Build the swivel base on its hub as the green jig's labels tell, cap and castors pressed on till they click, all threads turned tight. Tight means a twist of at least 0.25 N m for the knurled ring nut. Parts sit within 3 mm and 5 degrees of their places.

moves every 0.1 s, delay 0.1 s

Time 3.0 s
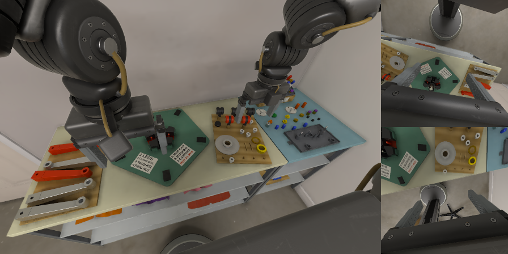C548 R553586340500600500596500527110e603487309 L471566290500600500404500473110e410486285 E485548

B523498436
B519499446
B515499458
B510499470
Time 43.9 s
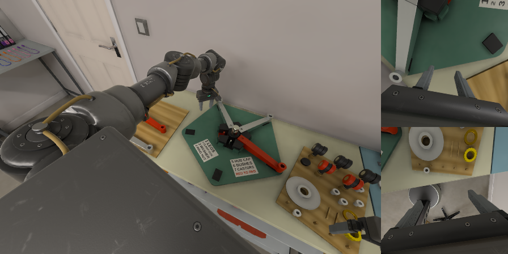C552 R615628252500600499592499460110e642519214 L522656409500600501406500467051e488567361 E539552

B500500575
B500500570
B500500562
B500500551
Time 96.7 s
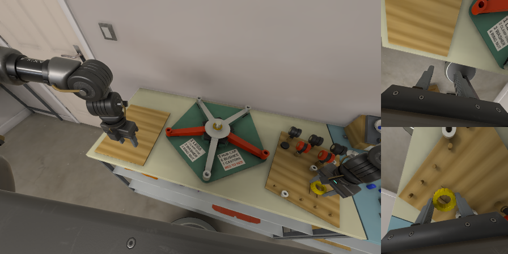C552 R630662301500600500444500583050e654556258 L437628330499600500596500473051e382536323 E509552

R446486543500452500500
R446486543500452500500
R445486543500451501500e465491558
R445486543500451501500e461486557
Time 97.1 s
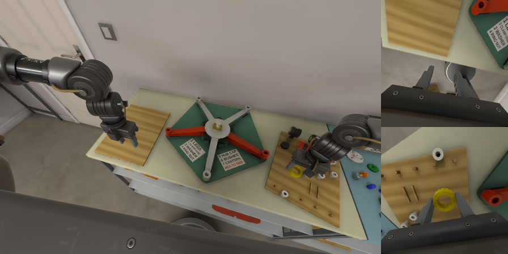C552 R610657317500600500406500534050e643554279 L437628330499600500596501473051e382536323 E509552

R445486544500451500500e457487554
R446486543500452500500e455488550
R446485543500452500500
R446485543500451501500
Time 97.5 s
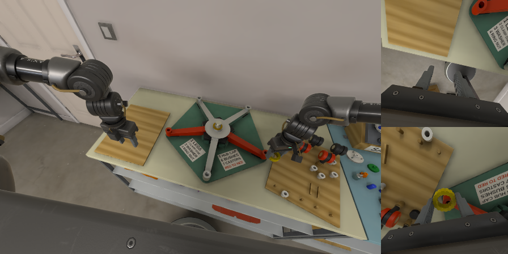C552 R589652333500600499404500472050e626549298 L437629330500600500596500473051e382537323 E509552

R446487543500451500500
R446486543501451500500
R445486544501451500500
R446486543500451501500
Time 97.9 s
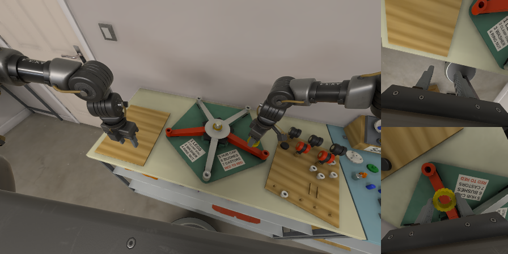C552 R569647349500600500440500420050e605545312 L437629330499600500596500473051e382537323 E509552

R446486543500451500500
R446486543501451500500
R447487543501452500500e426501514
R449492541500454500500e426512510
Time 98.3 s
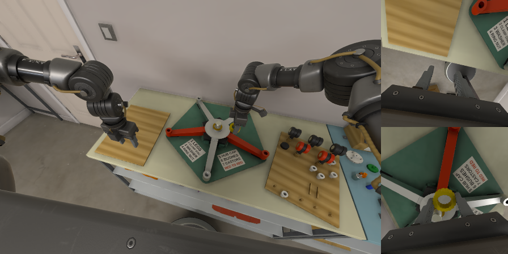C552 R548642366500600500500500400050e578542320 L437629330499600500596500473051e382537323 E509552

R454500536500459500500e427521504
R470508524501472500500
R486515512
R499513503501497500500
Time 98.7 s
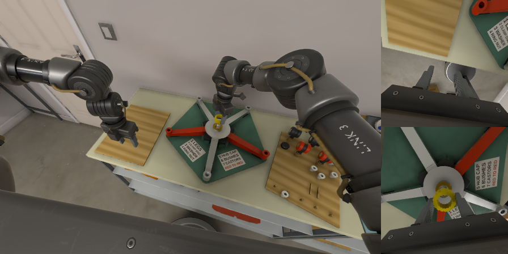C552 R536644375501600500539500408050e558549321 L437629330500600500596500473051e383536323 E509552

hold
hold
R500500500
R499500500500500500500
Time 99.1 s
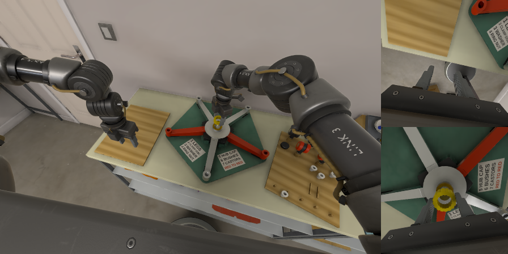C552 R535646375500600500539500408050e557551321 L437629330499600500596500473051e382536323 E509552

R500500500
hold
hold
hold
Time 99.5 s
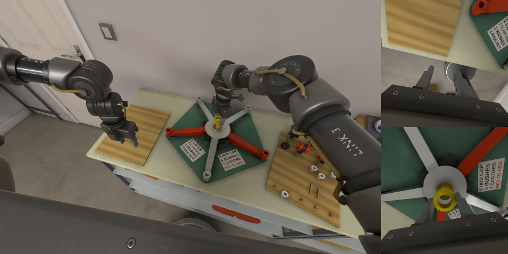C552 R536646375500600500539500408050e557551321 L437629330500600500596500473051e382536323 E509552

R502505499
R503510499
R503514499
R502514500
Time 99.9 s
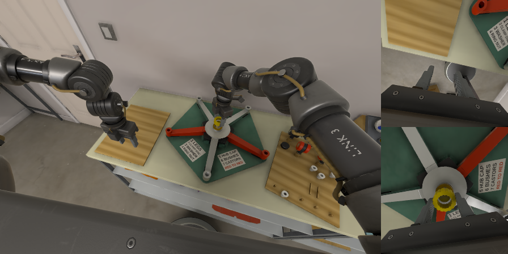C552 R537649375500600500539500408050e557553321 L437629330500600500596500473051e382536323 E509552

R501516500
R501517500
R501513500
hold
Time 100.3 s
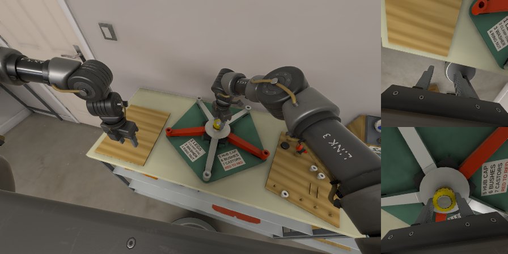C552 R537654375500600500539500408050e556557320 L437629330500600500596500473051e382536323 E509552

hold
hold
R501503500500509500500
R501503500500521500500
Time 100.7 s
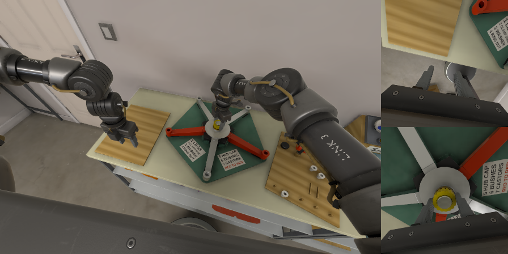C552 R536654376500600500536500407050e555558320 L437629330500600500596500473051e382537323 E509552

R501503500500539500500
R501503500500553500500
R501503500500561500500
R501503500500563500500
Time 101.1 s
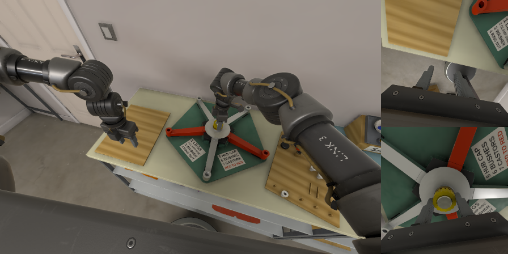C552 R536654375500600500478500403050e554562320 L437629330500600500596500473051e382536323 E509552

R501503499500563500500
R501503499500563500500e495510498
R501503499500563500500e498506499
R501503499500563500500e500503500
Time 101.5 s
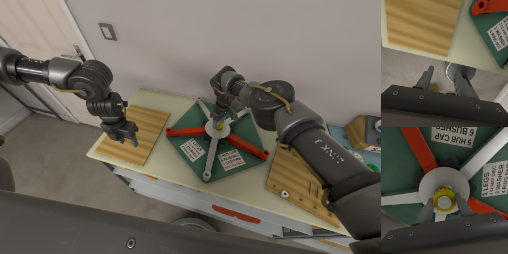C552 R536654375500600500414500449050e552565319 L437629330500600500596500473051e382536323 E509552

R501503499500563499500e499501500
R501503499500564499500e500501500
R501503499500563500500e501503500
R501503500500563499500e498502499
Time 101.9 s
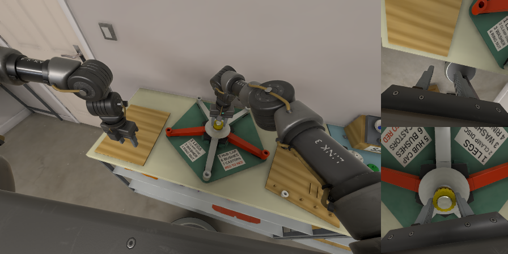C552 R536654375499600500404500528050e552565319 L437628330500600500596500473051e382536323 E509552

R501503500500563499500e499500500
R501503500500563499500e499500500
R501503500500563499500e499501499
R501503500500563500500e499504499
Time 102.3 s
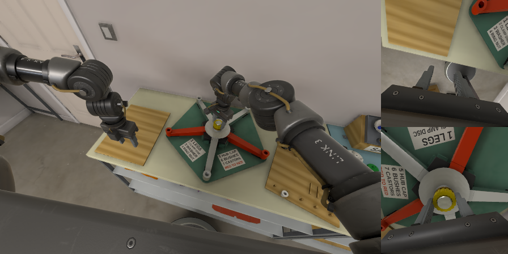C552 R536654376500600500454500589050e552565319 L437628330500600500596500473051e382536323 E509552

R501503500500563500500e498504500
R501503500500563500500e500503500
R501503500500563500500e500502501
R501503500500563500500e500502500
